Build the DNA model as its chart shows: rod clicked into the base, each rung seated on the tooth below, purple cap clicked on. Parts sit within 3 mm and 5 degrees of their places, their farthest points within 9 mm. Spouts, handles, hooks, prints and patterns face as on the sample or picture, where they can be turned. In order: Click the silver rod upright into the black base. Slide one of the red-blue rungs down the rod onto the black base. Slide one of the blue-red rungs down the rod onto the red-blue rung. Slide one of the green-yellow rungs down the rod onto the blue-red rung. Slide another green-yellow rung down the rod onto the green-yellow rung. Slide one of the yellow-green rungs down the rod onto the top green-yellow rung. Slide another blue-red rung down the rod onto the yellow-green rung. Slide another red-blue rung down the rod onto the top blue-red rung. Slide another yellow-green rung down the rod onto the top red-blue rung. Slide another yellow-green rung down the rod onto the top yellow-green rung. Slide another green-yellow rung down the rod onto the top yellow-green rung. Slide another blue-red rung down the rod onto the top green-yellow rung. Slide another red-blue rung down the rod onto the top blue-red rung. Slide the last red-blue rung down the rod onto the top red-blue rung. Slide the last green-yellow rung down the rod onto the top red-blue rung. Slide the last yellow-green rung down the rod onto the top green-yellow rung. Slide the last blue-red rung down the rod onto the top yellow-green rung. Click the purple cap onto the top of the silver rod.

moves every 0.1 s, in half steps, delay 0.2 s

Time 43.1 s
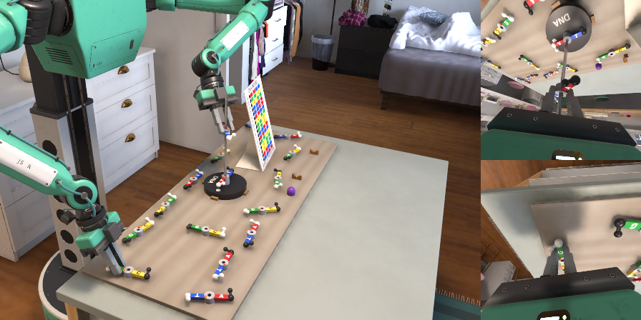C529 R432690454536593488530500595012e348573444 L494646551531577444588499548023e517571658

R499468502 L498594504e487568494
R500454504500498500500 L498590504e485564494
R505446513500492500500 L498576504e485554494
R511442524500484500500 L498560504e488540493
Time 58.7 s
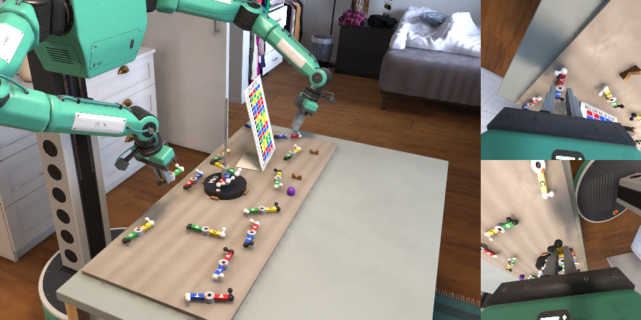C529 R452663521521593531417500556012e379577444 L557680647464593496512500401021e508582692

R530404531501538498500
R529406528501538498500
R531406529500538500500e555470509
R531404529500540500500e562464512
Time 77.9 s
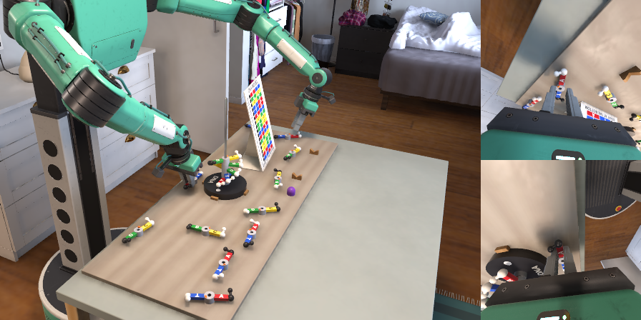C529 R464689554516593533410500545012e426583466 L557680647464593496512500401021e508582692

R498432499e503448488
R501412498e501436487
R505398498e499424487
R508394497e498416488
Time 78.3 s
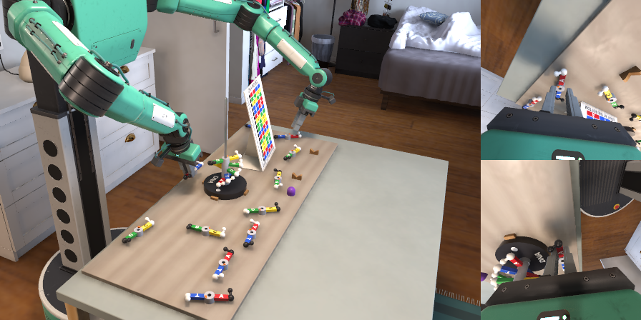C529 R465676554516593533411500545012e426574463 L557680647464593496512500401021e508582692

R512392497e499416493
R518394495500498500500e492416492
R520396493e489424495
R525396491e487426499
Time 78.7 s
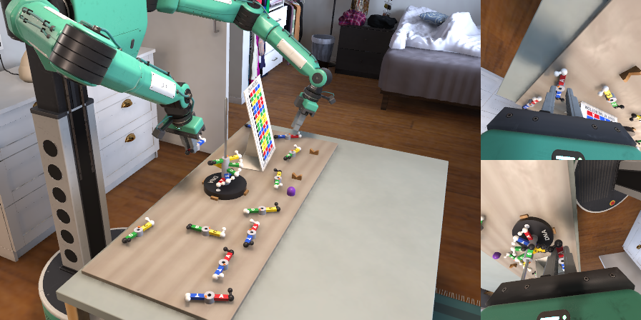C529 R467656553516593533410500545012e425561461 L557680647464593496512500401021e508582692

R530396491501498498500e485432500
R534398491e483442499
R535402489500498500500e485454500
R539402486e485456500
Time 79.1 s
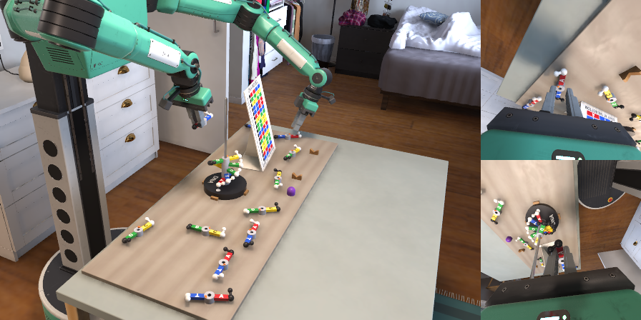C529 R474632551516593534410500543012e421541460 L557680647464593496512500401021e508582692

R540404487
R537416490
R533434490500498500500
R531464489
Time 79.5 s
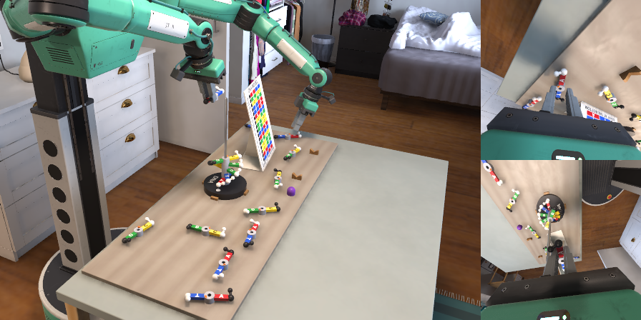C529 R482614549516593534410500543012e419534461 L557680647464593496512500401021e508582692

R528490490
R520510493e513508506
R509516495e511508505
R502512496e507506503
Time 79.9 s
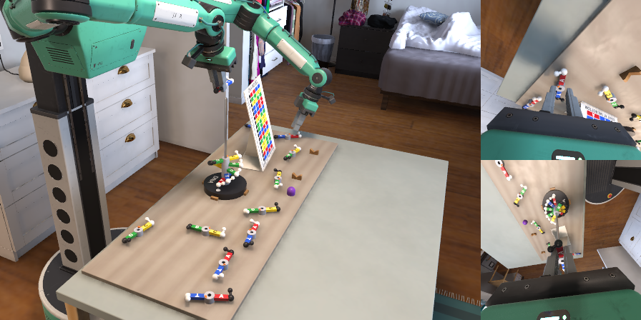C529 R489608547515593534409500542012e419533462 L557680647464593496512500401021e508582692

hold
hold
R496498500
hold
hold
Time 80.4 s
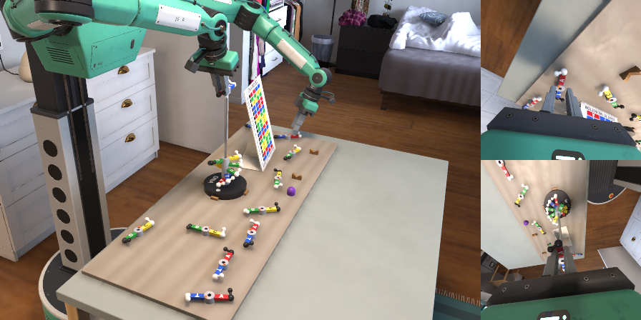C529 R490610546515593534409500542012e420533462 L557680647464593496512500401021e508582692

hold
R498506499 L497508501
R498512499 L497518501
R497520501 L498530499
R496524500 L499536497498500499500
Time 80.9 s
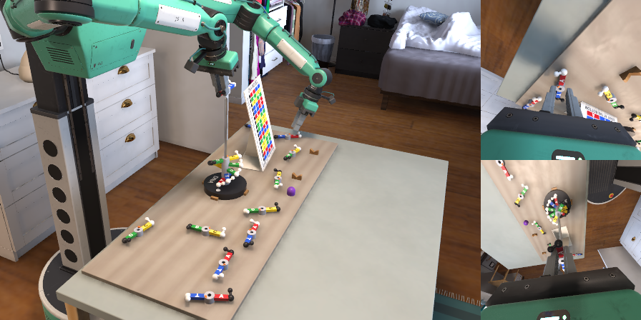C529 R490611546515593534409500542012e421534462 L557681648464593496512500401021e508584691

R496530498501500498500 L496532498
R496534498 L497518501
R496550498e515528504 L496506498
R496566498e519532506 L498500499500500500479
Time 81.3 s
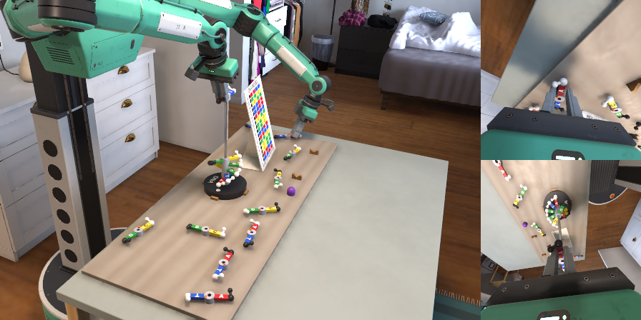C529 R490616547516593534409500542012e422536462 L557688647464593495512500401021e508587689

R498582499e523542508
R498588499e523548508
R496590498e524552510
R496590498e520552509 L497496501
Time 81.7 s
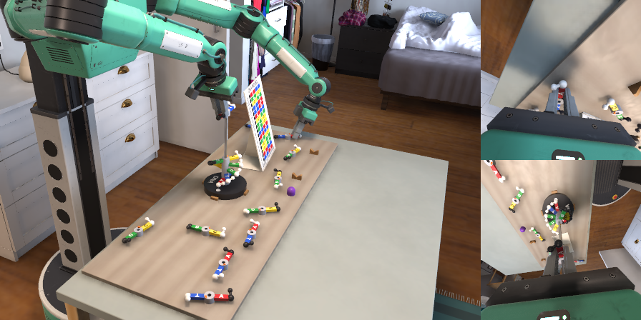C529 R490632547516593534409500542012e426545463 L557689647463593495512500401011e508588688

R496588498e521554511 L496490500e504494495
R496584498e519556512 L496482498
R498568499e517546512 L498468499
R496552498e511538509 L496456498
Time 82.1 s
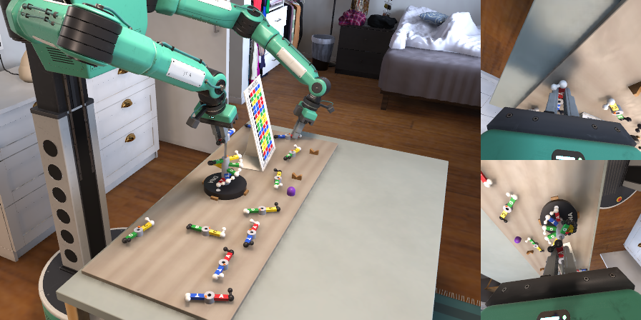C529 R490649546516593534409500542012e429554464 L557689648464593495512500401011e508588688

R498532499e509524508 L497436497500498500500
R496520498 L493428495
R496508498 L492420488500494500500
R496502498500500500510 L489418480500492500500e502460516
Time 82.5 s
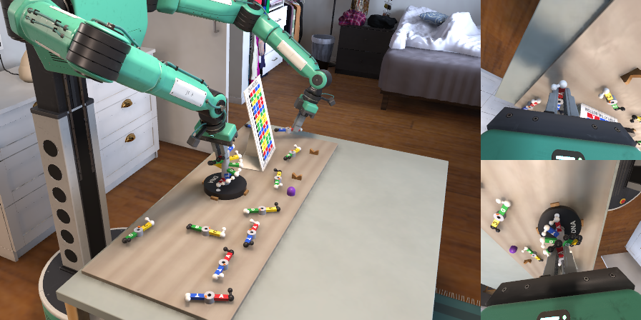C529 R490661546516593534409500542012e431561466 L557680647464593495513500401011e508582692

L485418470500488500500
L482422460499484502500
R497498501 L479430452499480502500
R497496501 L476436444500476500500
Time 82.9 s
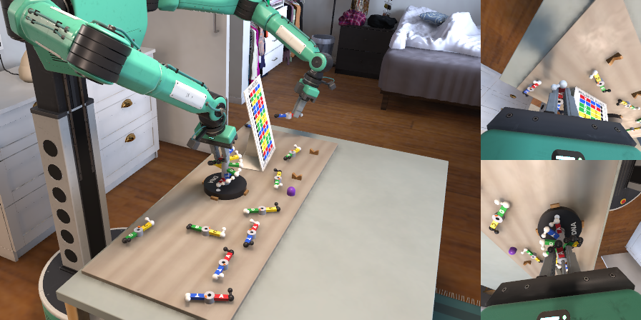C529 R490663546516593534409500542022e431562466 L555663643464593493518499402011e507573698

R497486501 L472446438500474500500e503478499
R496474498 L469452435500472500500e504480495
R495460496 L472460433499470502500e507486488
R496452494500498500500 L472464433499470502500
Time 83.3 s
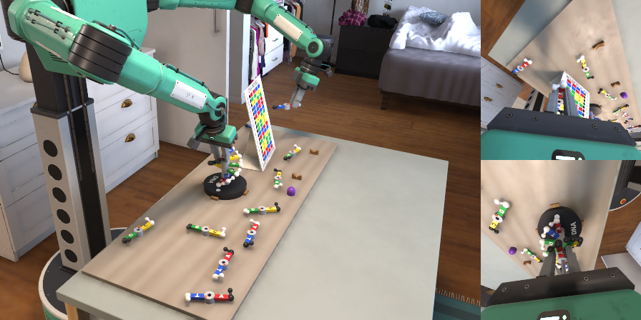C529 R490661547516593534409500542022e431560466 L550649630466593486537499407011e507567700

R497462488500492500500 L470468433500472500500
R495478481500484500500 L470466433500472500500
R494496469500474500500 L470466433500470500500
R494506463500466500500 L469468435500470500500e511484481
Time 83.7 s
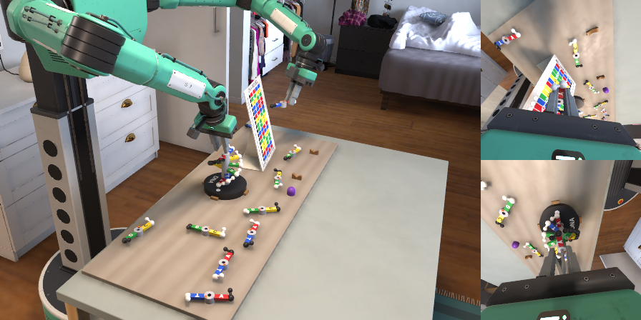C529 R490653545514593534407500538022e428557464 L545642616470593479556499417011e508565699

R494512458500462500500e487522490 L466468437500472500500
R493514456500462500500 L464466441500472500500e508484482
R495514456500462500500 L464466443498472499500
R492522457500460500500 L458472445500472500500
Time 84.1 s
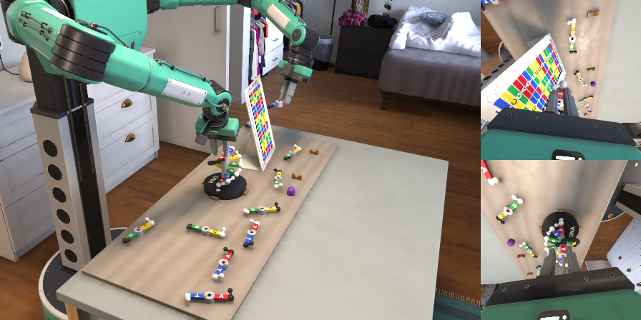C529 R489655537505593537401500514022e424560461 L539635602475593473572500431011e509560696

R495520456500460500500 L458466445500470500500
R496520455500462500500 L457468449499470502500
R494520454498462499500e501518503 L454466450497472501500e508478477
R493518456499462497500e505514504 L451466453500472500500
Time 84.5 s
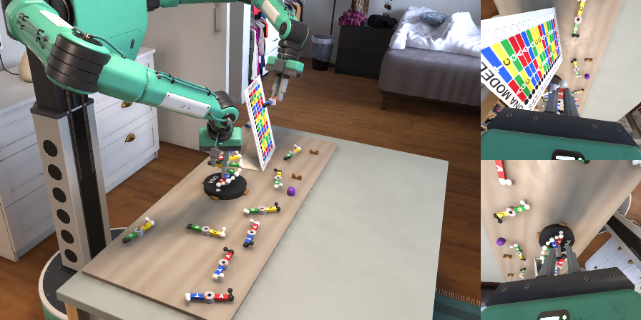C529 R488659529495593537401499489022e423565460 L532630592480593469584499446011e510559694

R493518456500460500500e509518508 L448466454500472500500
R494520454500460500500e509518508 L447468457500472500500
R496520455500462500500 L447468457500470500500
R496520455498462499500 L446470459500470500500
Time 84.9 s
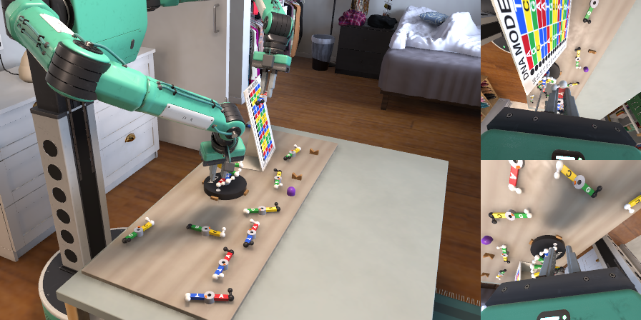C529 R487663518483593534409499458022e423569460 L521623580488593464594499467011e512552689

R496518455498462499500 L446468459499472502500
R496520455500460500500 L444468458499472502500
R496520455500460500500e514512513 L444468458500470500500
R496522455498460499500e516510513 L446470459500470500500e509466445
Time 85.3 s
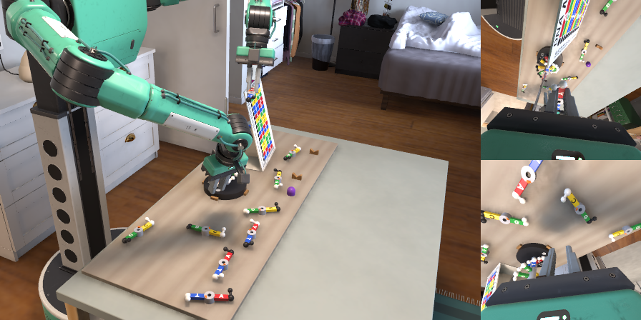C529 R487667509476593529422499437022e424572461 L511617572495593463599500485011e513548684

R496522453498462499500e513516514 L447472462500472500500
R496526455500462500500e513518514 L450476465500474500500
R496530459500466500500e515518515 L458484471500478500500
R497532466498472499500 L466488477499484502500
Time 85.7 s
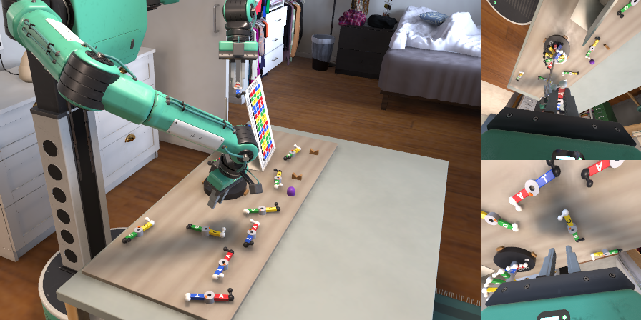C529 R486673498467592520446499416022e427575464 L499610563504593462600500508011e514540670

R499528478498480499500 L478496486497490501500
R498524490500488500500 L485502494498494499500
R499512497 L492502499500496500500
hold
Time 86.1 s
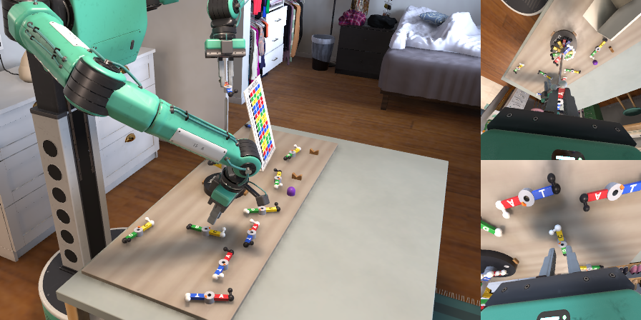C529 R486679492464592514462499408022e428578466 L493609558507592463598500519011e515538665

hold
R497498501
hold
hold
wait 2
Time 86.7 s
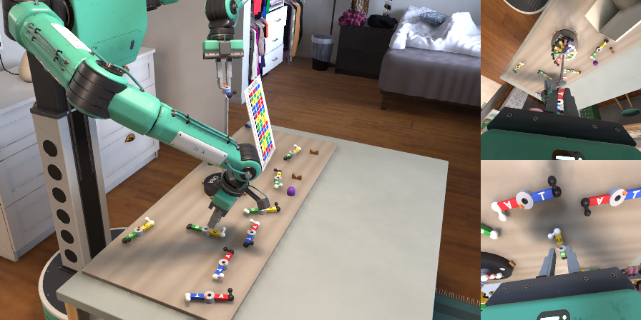C529 R486681491464592513464499407022e429579466 L492609558508593463598500520011e515538664

R499498502
R500498504
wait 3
L498506504
L498514504
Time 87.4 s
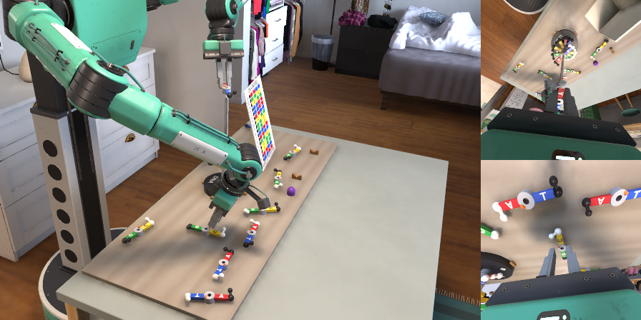C529 R486681491464592513464499407022e429579467 L492609558508593463598500520011e515538664

L497522503
L497526501500502500500
L499532502
L499542502
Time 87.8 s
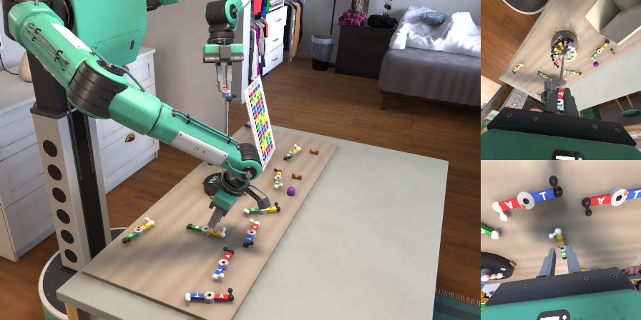C529 R486681491464592513464499407022e429579467 L492613558507593463598500520011e515540664

L497562501e507536488
L497580501e508544486
R497498501 L499592502e507554483
R497498501 L499596502e505560483
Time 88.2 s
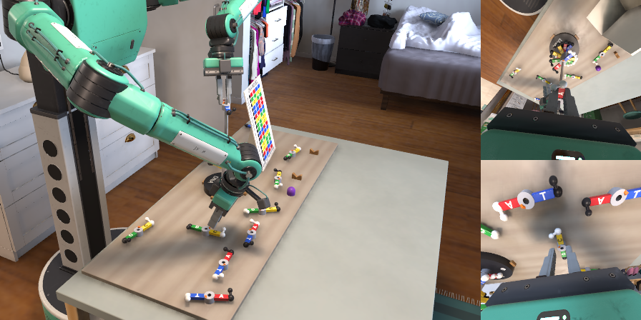C529 R486681491464592513464499407022e429579467 L492627558507593463598500519011e517548662

L497594501e504564485
L499594502e501566487
L499580502e499552487
L499562502
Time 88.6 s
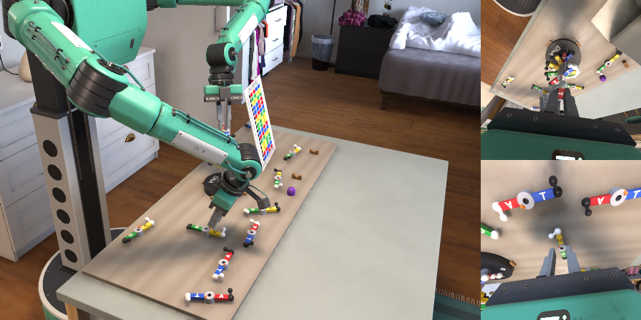C529 R486681491464592513464499407022e429579467 L492645558507593463598500519011e517558659

L497542501
L499526502
hold
L497500501500500500510
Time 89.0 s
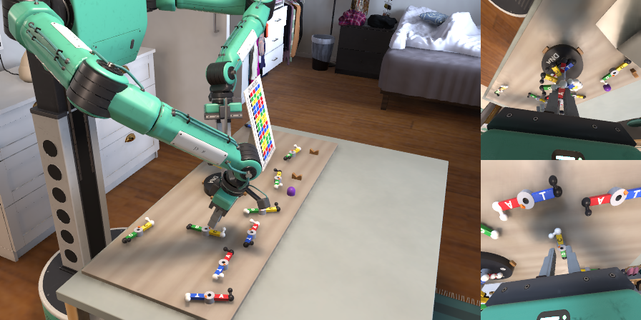C529 R486681491464592513464499407022e429579467 L492658558507593463598500519011e517568657

hold
hold
hold
hold
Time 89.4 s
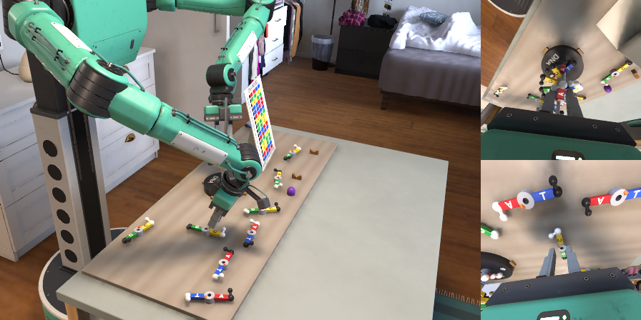C529 R486681491464592513464499407022e429579467 L492658558507593463598500519021e517568657

hold
L499496502
L499488502
L498476504
L497458503
L491448505
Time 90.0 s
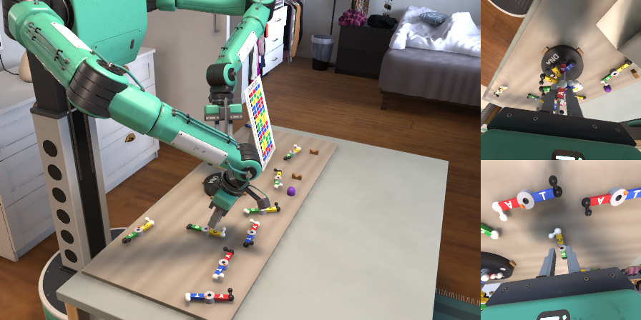C529 R486681491464592513464499407022e429579467 L493657558507593463598500519021e517568657

L470452504498506499500e502468501
L444462504498512499500
L419478502500518500500
L403490497500522500500
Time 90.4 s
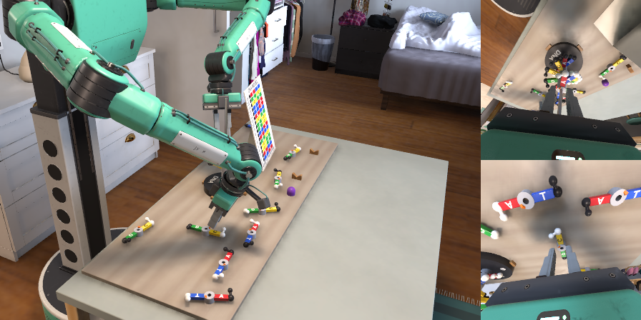C529 R486681491464592513464499407022e429579466 L490648559507592462598500518021e517562659

L399506476500528500500
L409520454501530498500e492518407
L423532432501530498500e488520397
L435538420500530500500e479524393
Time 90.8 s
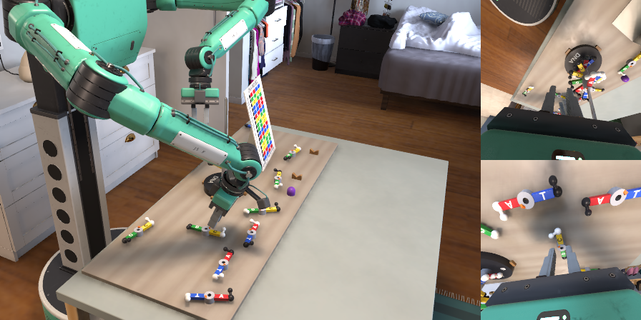C529 R486681492464592513464499407022e429579466 L469647555500592462600500499021e517564645

L444542413500530500500
L455540409500528500500
L459542408500526500500
L463542408500526500500
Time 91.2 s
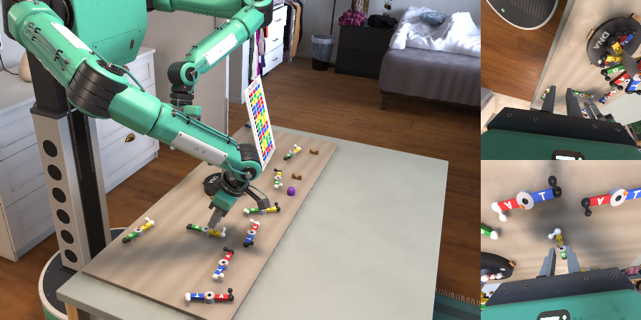C529 R486681491464592514464499407022e429579467 L458654540493593463598499480021e513567628

L463544408499526502500e454530415
L463544408497524501500e450534420
L466546411498524499500e444542423
L467550414498524499500e439550430
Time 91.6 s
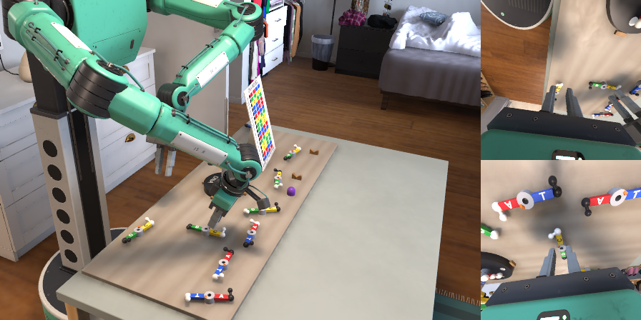C529 R486681491464592513464499407022e429579467 L449665517485593466591500459021e501576604

L472550425498520499500
L477546442498516499500
L487536464500510500500
L494526484500506500500
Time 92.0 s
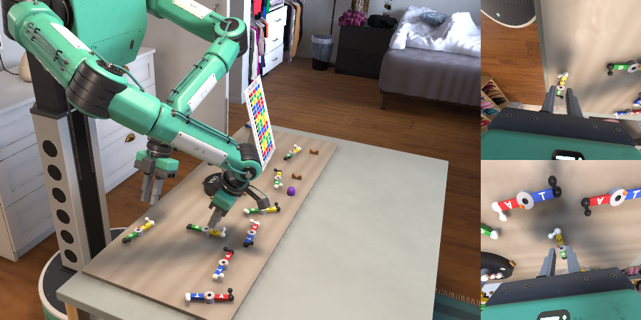C529 R486681491464592514464499407022e429579467 L443674501480593468584500446021e492583593

hold
L499502502
hold
hold
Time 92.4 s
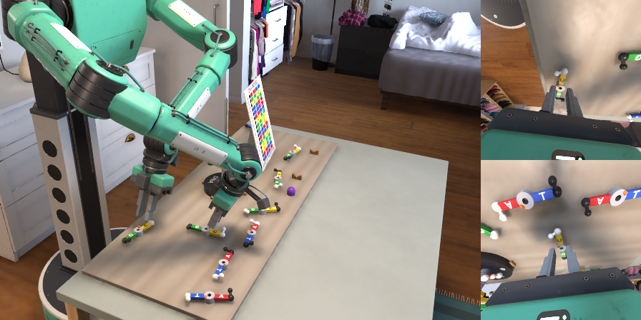C529 R486681491464592513464499407022e429579467 L441681496478593470581500442021e486590589

hold
hold
hold
L500498504
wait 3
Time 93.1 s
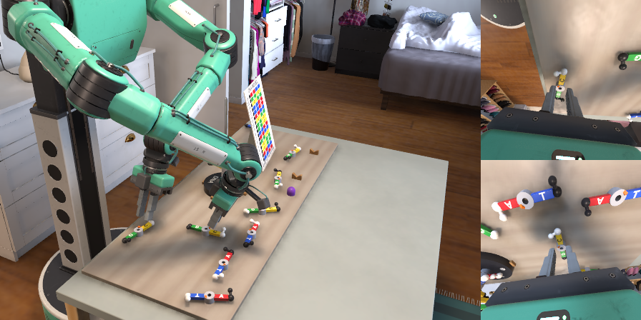C529 R486681491464592513464499407022e429579467 L441681496479593469581500442021e486590589

L498508504
L498518504e491528505
L498530504e487546510
L501536503
L501532503
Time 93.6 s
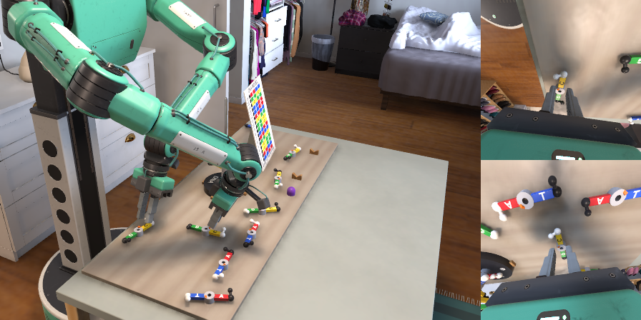C529 R486681491464592513464499407022e429579467 L441684496479593470581500442021e485594590

L499518502
hold
L497500503
L497498503498500499479
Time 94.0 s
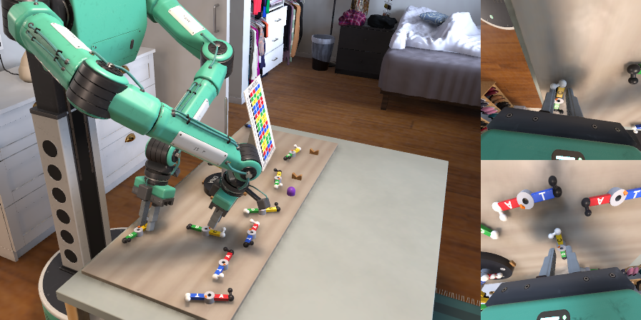C529 R486681491464592513464499407022e429579467 L442690496479593470581500442021e483598591

hold
hold
hold
hold
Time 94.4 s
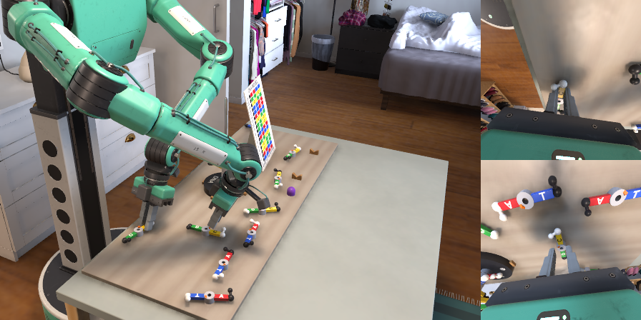C529 R486681491464592513464499407022e429579467 L441690496479593469581499442011e483598591

hold
L499496502
L499488502
L498474504
L502454505500498500500
L507436509500494500500
L516420522500484500500e540446517
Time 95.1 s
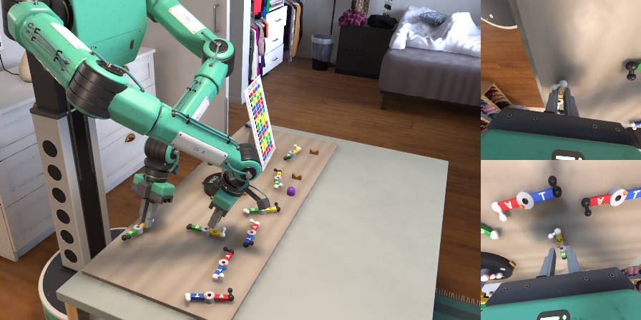C529 R486681491464592514464499407022e429579467 L441686496479593469581499442011e484597591

L526412535500476500500e551436528
L534410543500468500500e553436538
L536416548500466500500e549444543
L540420550500464500500e547444548
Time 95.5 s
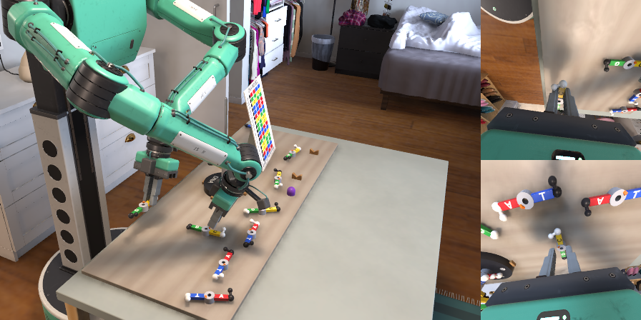C529 R486681491464592514464499407022e429579467 L447667502485593466590499457011e495583597

L540424550500464500500
L540424550502462501500
L539426552502462501500
L539428552500464500500
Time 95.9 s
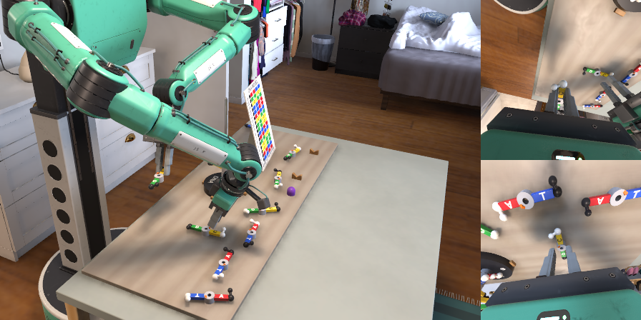C529 R486681491464592514464499407022e429579467 L454653511493593463598499479011e502574605

L539428552500464500500e528454551
L539428552500464500500e524452550
L539428552500464500500e521454548
L539428552500464500500e519456552
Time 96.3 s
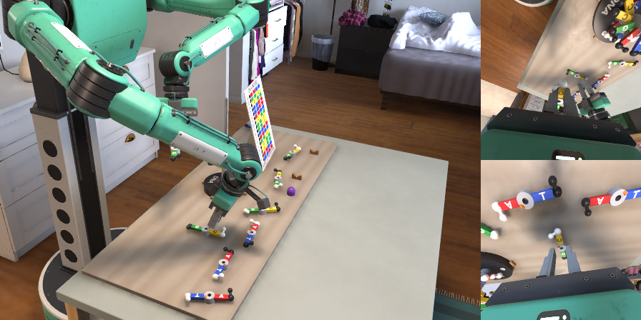C529 R486681491464592514464499407022e429579467 L463635523504592462600499509011e510562618

L539426552500462500500e514456548
L541428552502462501500e515458552
L541430552500464500500e512456553
L539438556500464500500
